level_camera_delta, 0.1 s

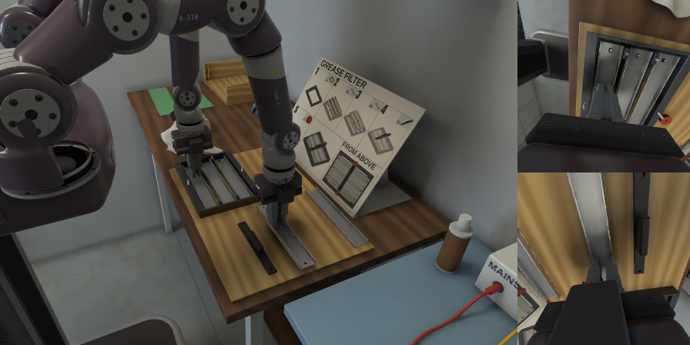R 44 575 655, 0 100 0, -91 0 -42, 13. L -168 567 839, 0 100 0, 91 0 41, 4. Base. Camera 613, 0 56 83, 100 0 0

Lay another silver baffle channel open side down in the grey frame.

R499460500502500497503 L512451502502500491503 B500500500
